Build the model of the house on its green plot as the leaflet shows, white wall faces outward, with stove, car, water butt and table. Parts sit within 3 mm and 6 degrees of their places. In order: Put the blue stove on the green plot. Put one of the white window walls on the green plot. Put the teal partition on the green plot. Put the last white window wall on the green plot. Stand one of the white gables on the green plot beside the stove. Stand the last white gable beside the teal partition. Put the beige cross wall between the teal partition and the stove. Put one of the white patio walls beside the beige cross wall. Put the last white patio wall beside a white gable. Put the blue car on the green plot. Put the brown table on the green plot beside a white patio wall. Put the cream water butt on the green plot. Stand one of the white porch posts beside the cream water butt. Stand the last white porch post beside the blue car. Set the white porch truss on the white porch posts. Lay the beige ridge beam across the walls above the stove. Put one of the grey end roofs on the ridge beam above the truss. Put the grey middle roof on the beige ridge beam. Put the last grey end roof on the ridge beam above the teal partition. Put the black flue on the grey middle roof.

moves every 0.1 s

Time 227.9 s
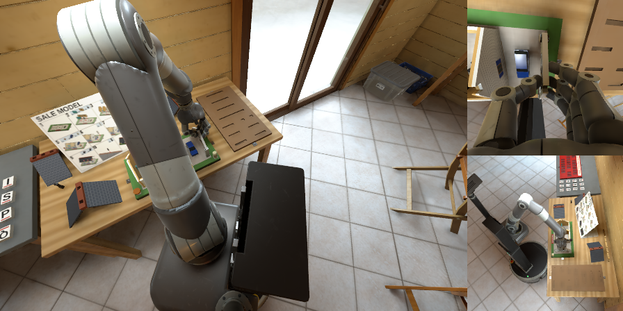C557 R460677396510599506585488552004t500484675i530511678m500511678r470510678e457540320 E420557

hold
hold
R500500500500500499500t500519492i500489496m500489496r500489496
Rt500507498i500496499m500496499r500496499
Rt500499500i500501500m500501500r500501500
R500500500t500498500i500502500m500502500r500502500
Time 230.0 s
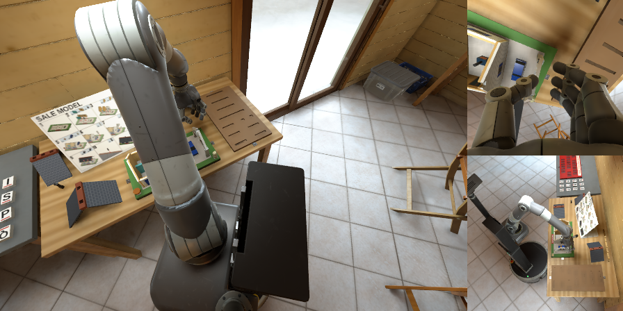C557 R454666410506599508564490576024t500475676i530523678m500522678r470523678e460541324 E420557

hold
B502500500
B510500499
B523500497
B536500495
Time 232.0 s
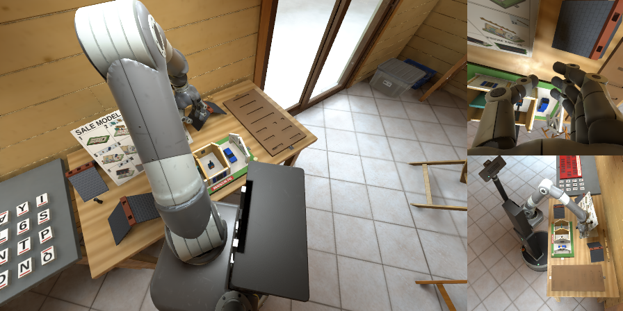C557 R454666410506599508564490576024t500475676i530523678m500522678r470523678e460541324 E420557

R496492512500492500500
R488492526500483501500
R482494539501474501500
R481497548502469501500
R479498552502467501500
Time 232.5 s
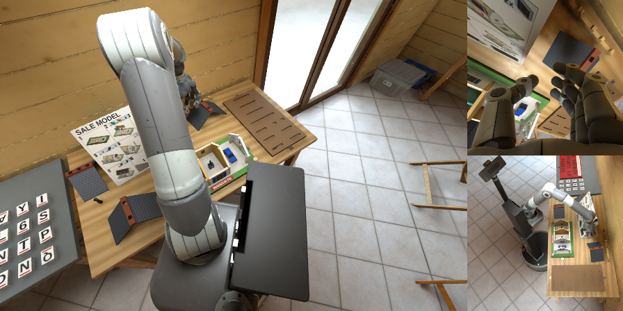C557 R447663427502599511531489594024t500475676i530523678m500522678r470523678e461548334 E420557

R478500552503466501500
R478503552504466501500
R479509551505467501500
R479517549506468501500
R482530543506472500500
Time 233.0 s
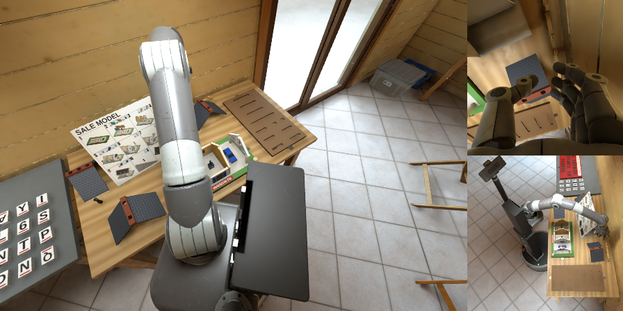C557 R436665453493599514474485595024t500475676i530523678m500522678r470523678e462570354 E420557

R486541534505478500500
R491547522504486501500
R496546512503493501500
R498534505
R499522501
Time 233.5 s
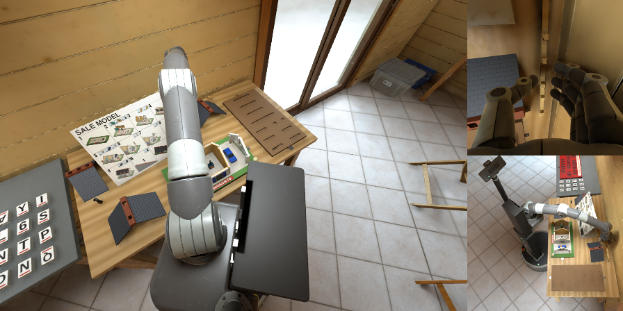C557 R430689467489598517447480582024t500475676i530523678m500522678r470523678e462592364 E420557

R500513500501500500500
R500507500
hold
hold
hold
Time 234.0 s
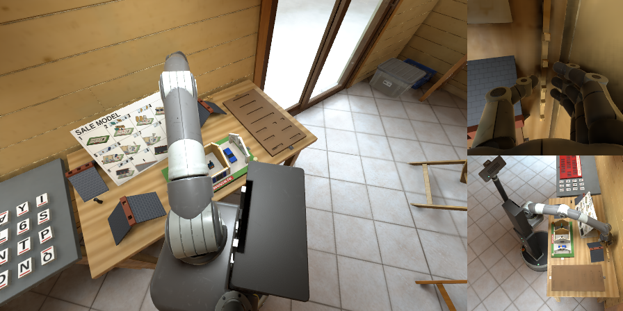C557 R430693467489598518447479582024t500475676i530523678m500522678r470523678e461593364 E420557

R499504503499500499500
R498508506
R498511505
R500512501
R501516500
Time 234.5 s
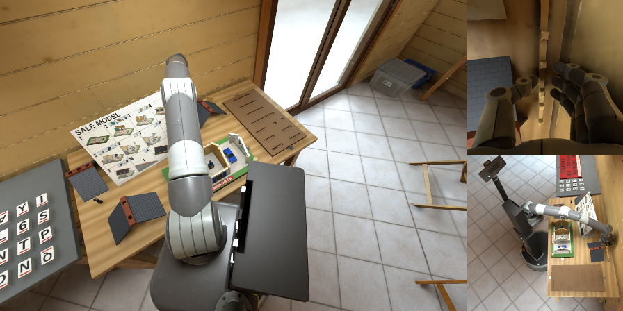C557 R430697469490598517446480582024t500475676i530523678m500522678r470523678e460600366 E420557

R500519500
R500514500
R500507500
R500502500500500500500
hold
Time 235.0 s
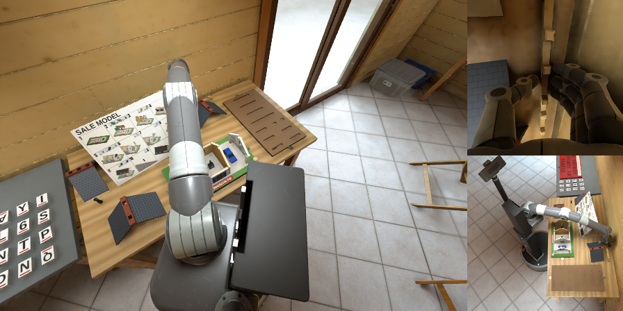C557 R430703469490598516446481582024t500475675i530523678m500522678r470523678e460604367 E420557

hold
Rt500503501i500496500m500496500r500495500
Rt500504500i500495500m500495500
Rm500495500r500495500
Rt500505500i500495500m500495500r500495500
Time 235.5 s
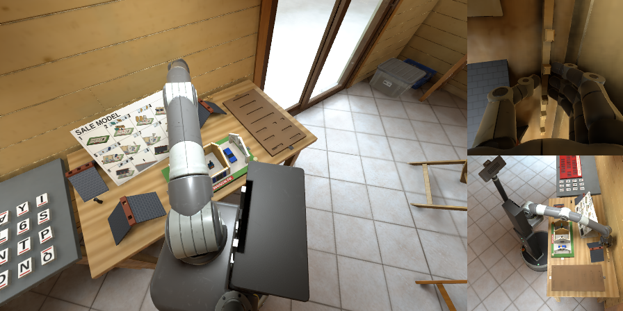C557 R430703469490598516446481582016t500479676i530518678m500518678r470518678e460604367 E420557

Rt500504500i500495500m500495500r500495500
Rt500504500i500495500m500495500r500495500
Rt500504500i500495500m500495500r500494500
Rt500499500i500499500m500499500r500499500
Rt500509496i500496498m500495498r500495498
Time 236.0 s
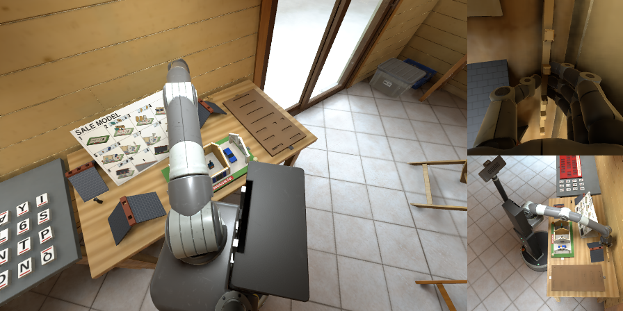C557 R430703469490598516446481582009t500481676i530514678m500514679r470514679e460604367 E420557

Rt500519491i500491496m500490495r500490495
Rt500527486i500487494m500486493r500486493
Rt500525487m500487494
Rt500525488i500487495
Rr500487495
hold
R500498500
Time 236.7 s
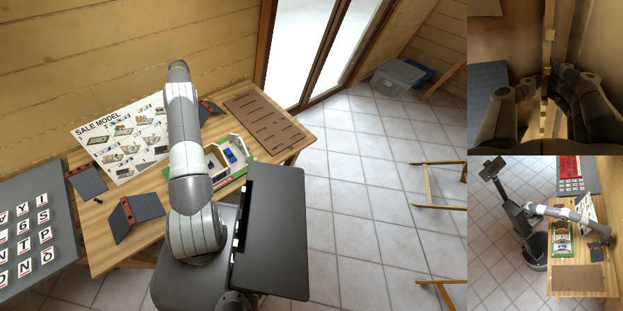C557 R430703469489598516446481582006t500483675i530513677m500513677r470512678e460604367 E420557

R500491499
R500482499
R501465499
R502452499
R508445498
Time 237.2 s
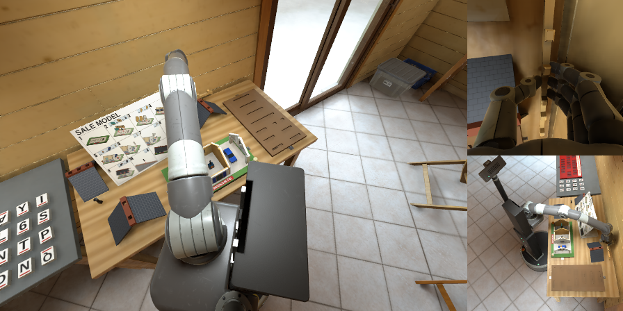C557 R430689469489598517446480582006t500484675i530513677m500513677r470512678e460595364 E420557

R518446496
R533456494e521468493
R547468493498500499500
R555478491
R557485489
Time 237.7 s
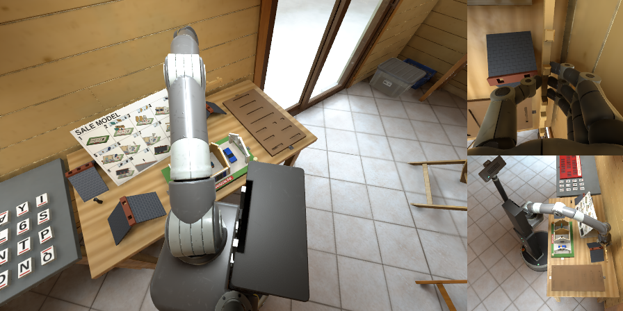C557 R450667465490598516446481582006t500484675i530513677m500513677r470513678e472577359 E420557

R555488481498500499500
R550489472
R540490462498500499500
R531491452498500499500
R520493445498500498500
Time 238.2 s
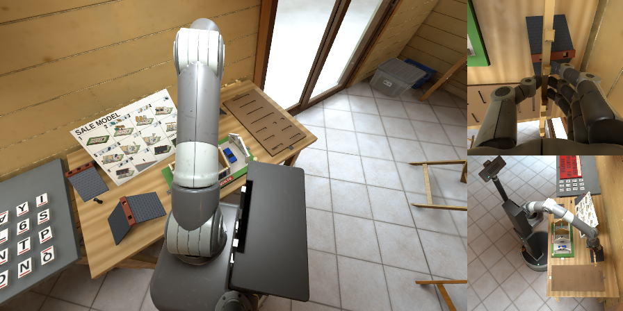C557 R473662450491599514446483583006t500484675i530513677m500513677r470513678e485557345 E420557

R511496441
R503497440498500499500
R498498440497500499500e501470461
R496499440
R496499440498500499500
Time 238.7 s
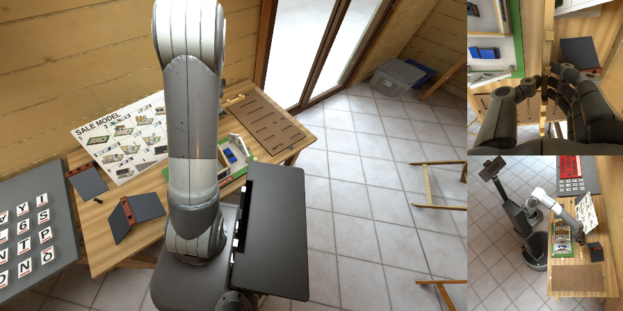C557 R477660417493599512446486583006t500484675i530513677m500513677r470513678e485538322 E420557

R495499439497500499500
R495499440
R496499441498500499500
R496499441498500499500
R495501443497500499500
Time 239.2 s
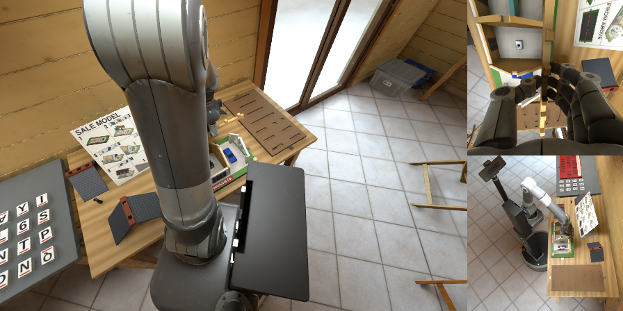C557 R475660380495599510446488583006t500484675i530513677m500513677r470512678e481528297 E420557

R496503449
R497505464
R498507478
R499507490
R499505497
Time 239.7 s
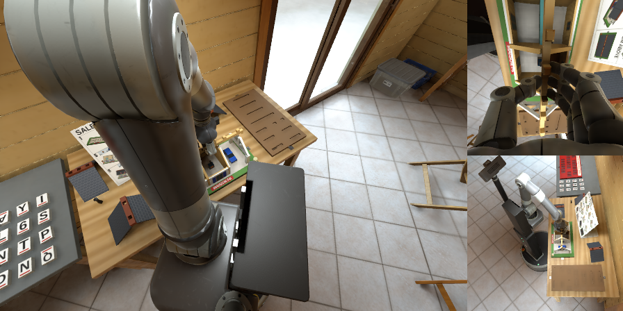C557 R473663362495600509446490583006t500484675i530513677m500513677r470513678e479525285 E420557

R499502499499499500500
hold
hold
R501503500501500501500
R501506500503500502500
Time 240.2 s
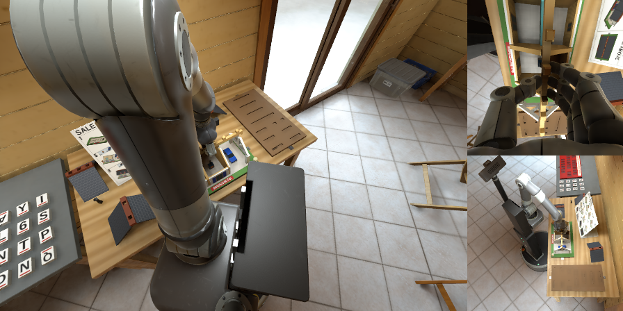C557 R473664362494600508445490583006t500484675i530513677m500513677r470513678e479525286 E420557

R501505500503500502500
R501503500502500501500
R500504500501500501500
R500507500
R500509499
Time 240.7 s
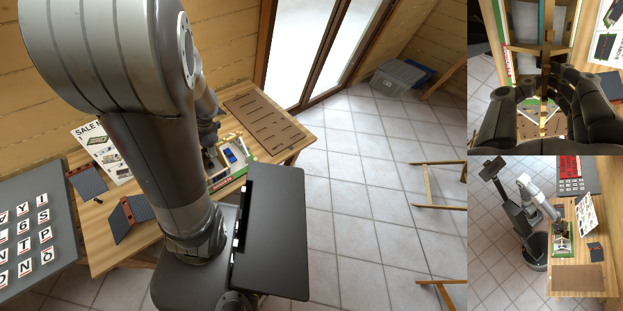C557 R473667362492599511445486583006t500484675i530513677m500513677r470513678e479526288 E420557

R500510499
R500509500
R500507500
hold
hold
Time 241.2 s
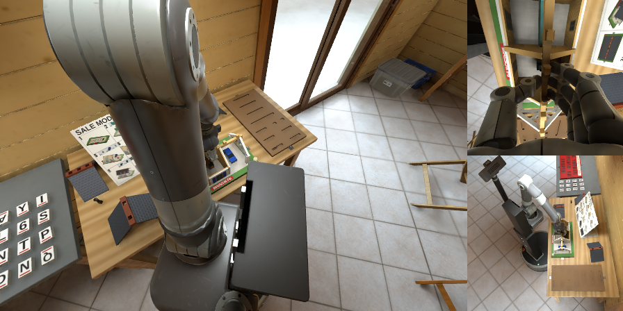C557 R473671362492599511445486583006t500484675i530513677m500513677r470513678e480526291 E420557

hold
Rt500518492i500490496m500490496r500489496
Rt500506498i500496499m500497499r500496499
R500499500t500499500i500501500m500501500r500501500
R500498501t500498500i500502500m500502500r500502500
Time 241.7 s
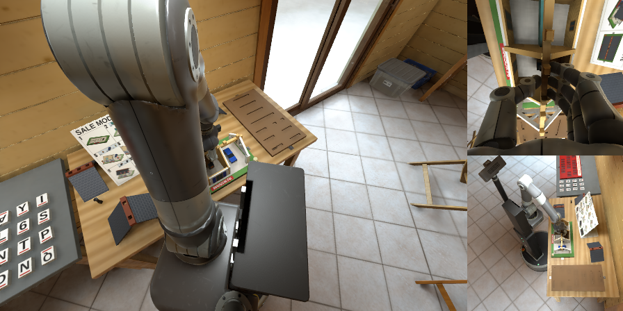C557 R473671362492599511445486583009t500482675i530514678m500514678r470514678e480526291 E420557

R500495501t500497500i500503500m500503500r500503500
R500490500t500497500i500504500m500504500r500504500
R500482499t500493500i500508500m500508500r500509500
R500476499
R500480500t500496500
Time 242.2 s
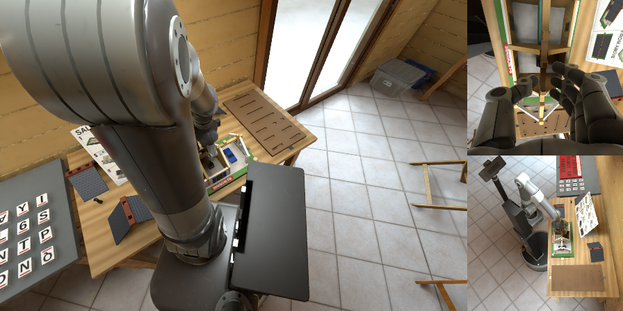C557 R473663362492599512445486583022t500476675i530521678m500521678r470521678e479525284 E420557

R500487500
R500494501m500501500
Ri500501500
hold
hold
R499496507500503500500t500495500i500505500m500505500r500505500
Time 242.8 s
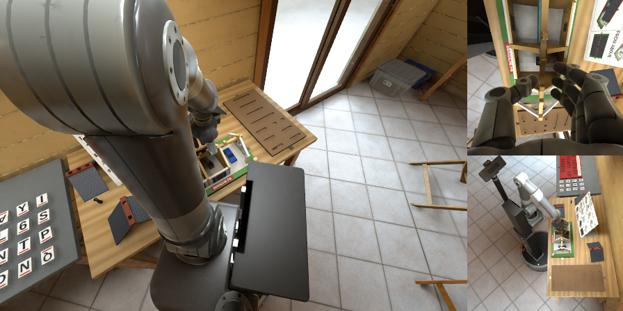C557 R473660362492599511445486583025t500474675i530523678m500523678r470524678e478525281 E420557

R498492517499508500500t500491500i500509500m500509500r500508500
R495493534498515500500i500508500
R493494550498522500500r500505500
R492496559497526500500e505511549
R492498562498527500500
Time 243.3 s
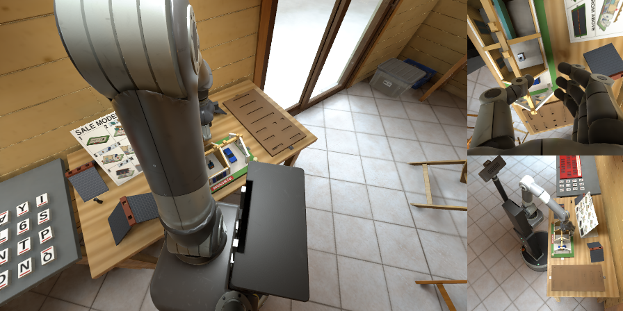C557 R471656380495599510470489595042t500466675i530532678m500532678r470531678e480528298 E420557

R493499562499528500500
R491499562499528500500
R491500562500527500500
R492501562500527499500
R492503562500528499500
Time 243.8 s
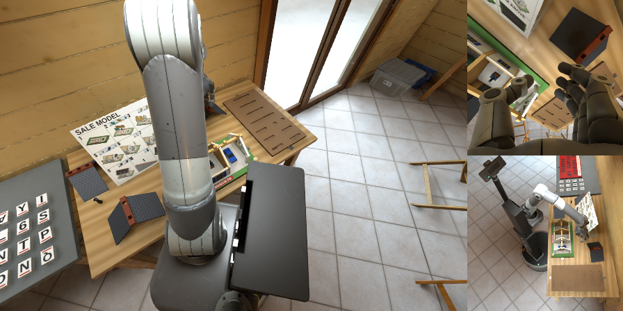C557 R467656418501600507529493596043t500466675i530532678m500532678r470532678e476541327 E420557

R491507561501527499500e486537547
R492513558501525499500
R494518554502524499500
R494528546502520499500
R495538536502516499500
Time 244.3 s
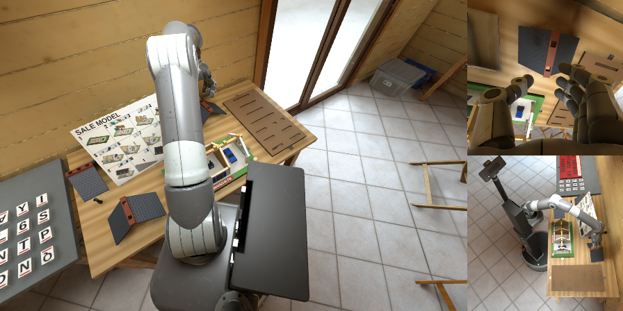C557 R463665449506600504570493571043t500466675i530532678m500532678r470532678e468566352 E420557

R497537523502510500500
R500527510502504500500
R501516501
R500508499
R500504500
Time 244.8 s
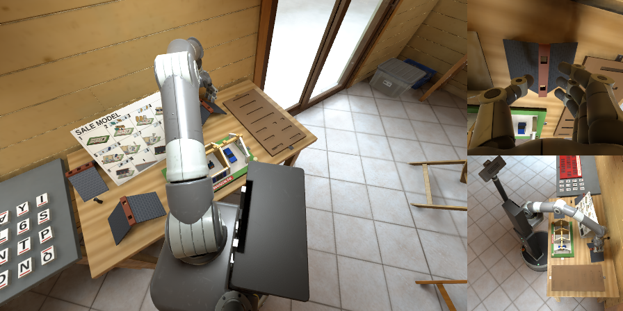C557 R462679455507600505576491564043t500466675i530532678m500532678r470532678e466577358 E420557

R500501500
hold
hold
R500505500t500502500i500498500m500498500r500497500
R500511500t500504500i500495500m500495500r500495500
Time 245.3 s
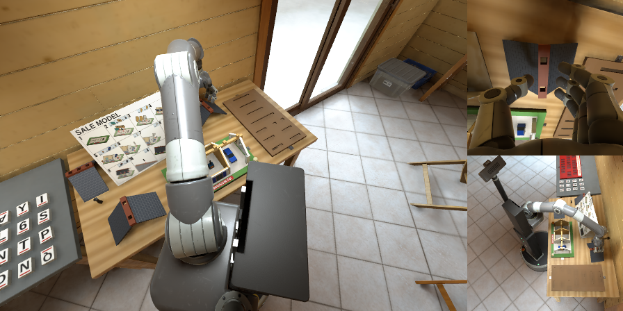C557 R462680455507600506576491564043t500466675i530532678m500532678r470532678e466578359 E420557

R500513500r500495500
R499512500t500504500i500495500m500495500r500495500
R499508499t500504500i500495500m500495500r500495500
R500504499t500504500i500495500r500495500
R500501500t500504500i500495500m500496500r500495500
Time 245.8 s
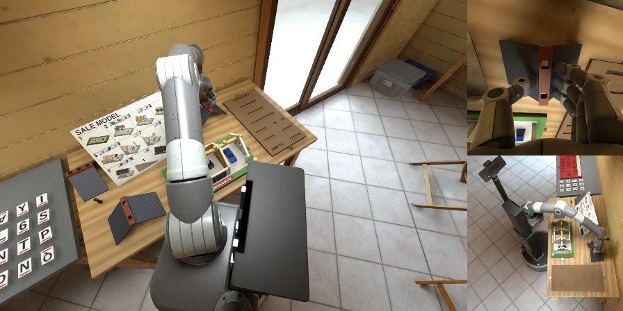C557 R462685455507600505576491564031t500471675i530525678m500525678r470525678e465580359 E420557

Rt500504501i500495500m500495500r500495500
R500500500t500504501i500495500r500495500
Rt500504500i500495500m500495500r500495500
Rt500505500i500495500m500495500r500495500
Rt500500499i500499500r500499500
Rt500505498i500498499m500498499r500497498
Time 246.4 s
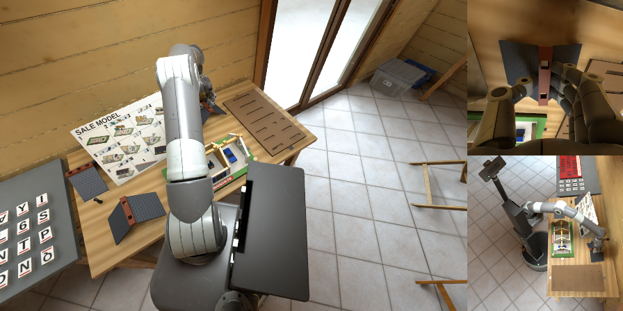C557 R462685455507600506576491564019t500476676i530518678m500518678r470518679e465580360 E420557

Rt500516494i500493497m500494497r500492496
Rt500525489i500488495m500489495r500487495
Rt500527488i500486495m500487495r500485495
hold
Ri500486495
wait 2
R500491500
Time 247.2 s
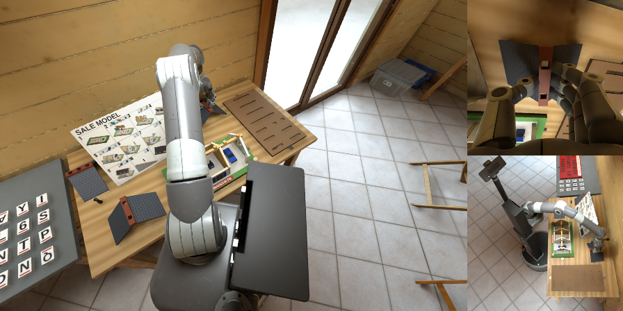C557 R462685455507600505576491564016t500478675i530517678m500517677r470517678e465580359 E420557

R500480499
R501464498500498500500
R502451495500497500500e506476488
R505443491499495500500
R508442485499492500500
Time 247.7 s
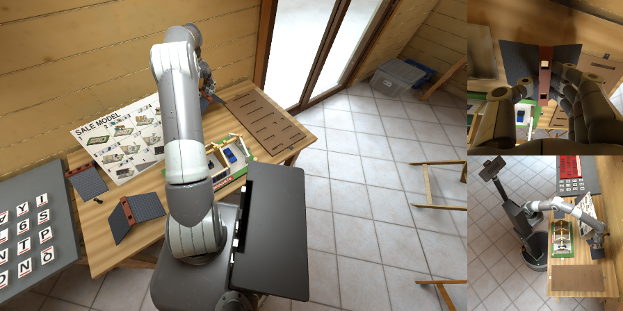C557 R463661452506600506572491569016t500478675i530517678m500517677r470517678e467569354 E420557

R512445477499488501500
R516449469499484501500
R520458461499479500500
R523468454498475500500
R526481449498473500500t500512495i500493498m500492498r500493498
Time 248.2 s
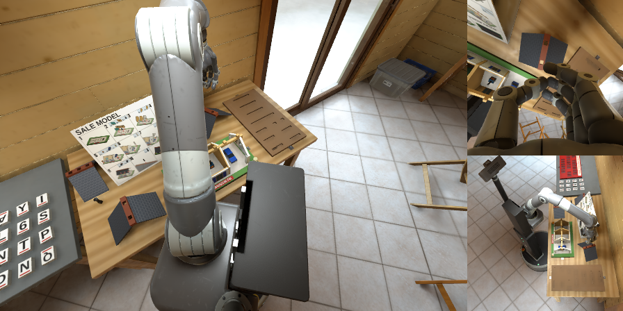C557 R473638432503600507540492591000t500494669i530504673m500512675r470504673e475546334 E420557

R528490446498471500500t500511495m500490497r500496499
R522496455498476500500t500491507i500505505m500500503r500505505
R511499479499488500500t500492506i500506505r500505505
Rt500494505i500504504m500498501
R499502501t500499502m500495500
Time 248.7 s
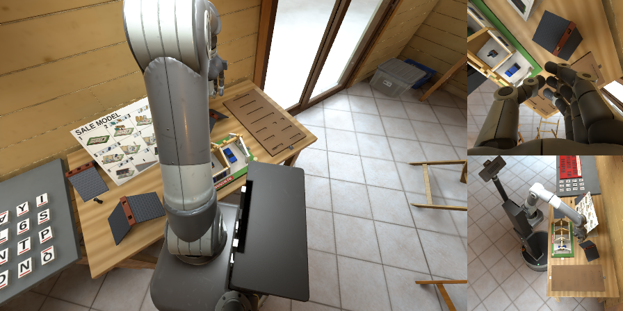C557 R481636417501600508514492599000t500488674i530507677m500512678r470507678e480536318 E420557

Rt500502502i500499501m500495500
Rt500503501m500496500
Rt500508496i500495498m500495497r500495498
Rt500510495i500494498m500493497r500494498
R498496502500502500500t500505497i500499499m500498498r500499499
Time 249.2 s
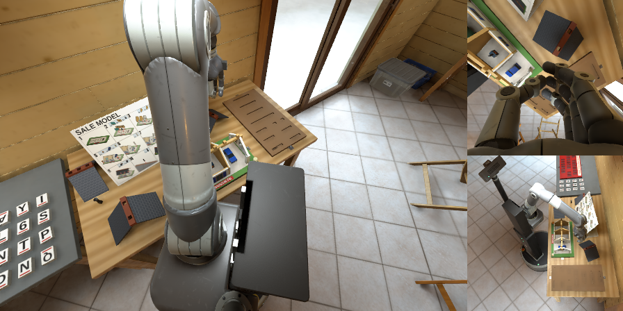C557 R481636417501600507514493599000t500491675i530504677m500510678r470504677e480536318 E420557

R496490506500504500500t500490500i500514501m500509499r500514501
R489490518500510500500t500477501i500527502m500520500r500527502
R481494533500518500500t500477501i500523501m500517500r500523501
R477506539501522499500t500482501i500518501m500515501r500518501
R477521538501522499500
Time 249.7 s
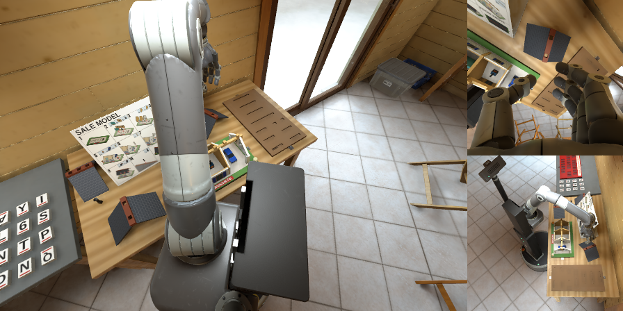C557 R472635431504600506542493590037t500469676i530529678m500529678r470529678e476542329 E420557

R482536529501517500500t500495500m500504500
R489549519501511500500
R495555510502506500500
R497556505502503500500
R498553502501502500500e501516515
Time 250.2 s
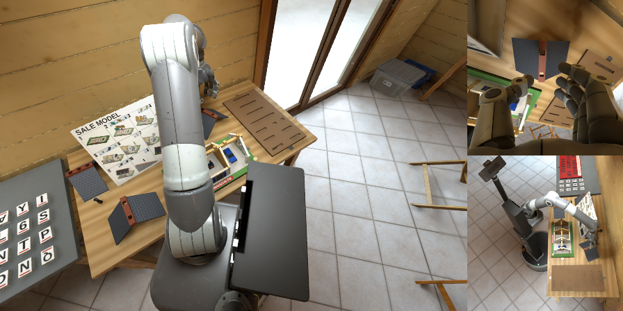C557 R467660440505600506556492582043t500466676i530532679m500532678r470532678e470556344 E420557

R499548501
R501537500
R501524499
R500513499
R501508499
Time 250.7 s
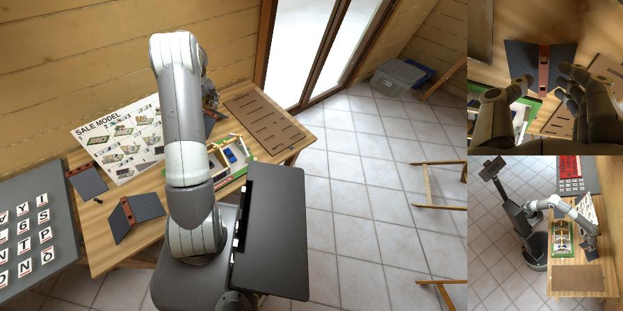C557 R467678440505600506557492582043t500466676i530532679m500532678r470532678e470562349 E420557

R500504500
hold
hold
R500505499t500501500i500497500m500498500r500498500
R501511499t500505500i500494500m500495500r500494500
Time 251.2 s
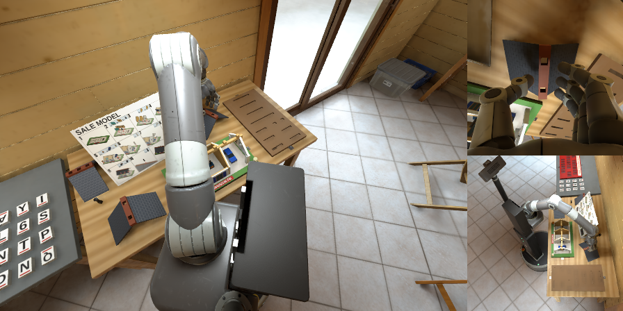C557 R467680440505600507557492582043t500466676i530532679m500532678r470532678e470563350 E420557

R500513500
R500512500t500505500i500494500m500495500r500494500
R500508499t500505500i500494500m500495500r500494500
R500504500t500505500i500494500m500495500r500494500
R500501500t500505500i500494500m500495500r500494500
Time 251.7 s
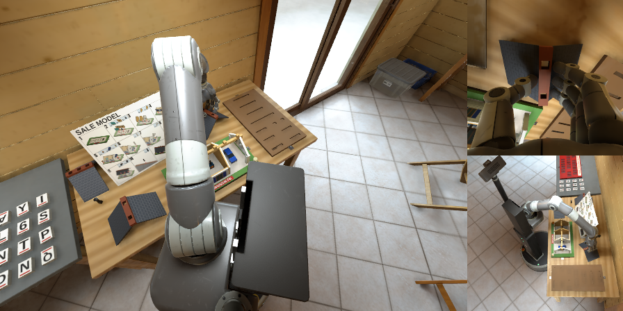C557 R467685440505600507557492582028t500473676i530523679m500524678r470523678e470565351 E420557

Rt500505500i500494500m500495500r500494500
Rt500504500i500494500m500495500r500494500
Rt500499500i500494500m500495500r500494500
Ri500499499m500495500r500499499
Rm500495500
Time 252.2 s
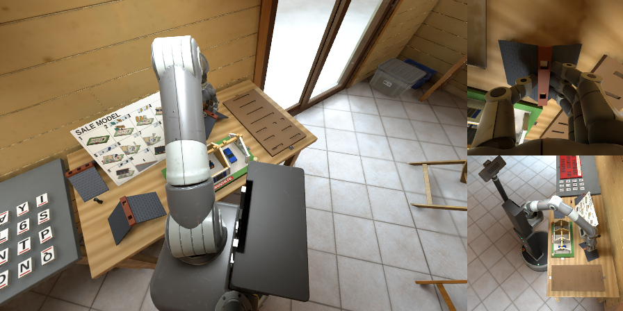C557 R467685440505600507557492582020t500474676i530517678m500517679r470518678e470565351 E420557

Rm500498500
Rt500511497i500492498m500496498r500493498
Rt500521492i500487496m500490496r500487496
Rt500528488i500483494m500486494r500483494
Rm500486494
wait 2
R500494500
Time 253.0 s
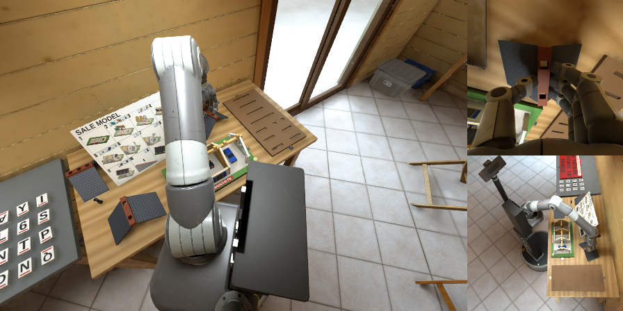C557 R467685440505600507557492582016t500476675i530515678m500515678r470515678e470565351 E420557

R500489500
R500489500
R500492500
R500495500
hold
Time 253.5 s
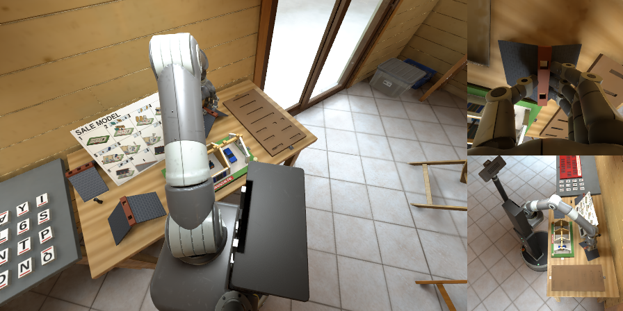C557 R467681440505600507557492582016t500476675i530515678m500515678r470515678e470563350 E420557

hold
hold
R500492500
R500482500
R501468498500499500500
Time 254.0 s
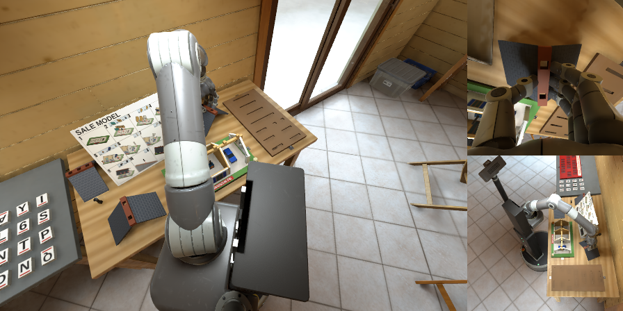C557 R467677440505600507557492582016t500476675i530515678m500515678r470515678e470561348 E420557

R502459496500498500500
R503455494500497500500
R505455491499495500500
R507456487499493500500e510479479
R509458482499490500500
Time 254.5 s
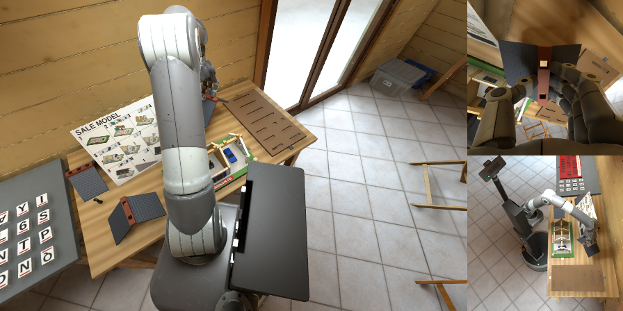C557 R470651434504600507548492587016t500476675i530515678m500515678r470515678e473550338 E420557

R513463476499487500500
R516468471499484500500
R518476466499481500500
R520483463499479500500
R522490461499478500500
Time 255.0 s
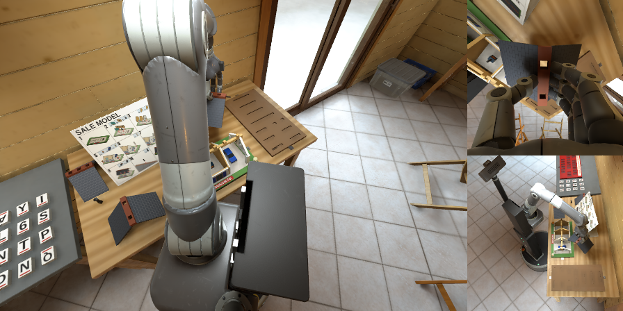C557 R480637417502600508515492599016t500476675i530515678m500515678r470515678e479537320 E420557

R522496459499477500500
R522500458499477500500
R522502459499477500500
R522506460499477500500
R521510461499478500500
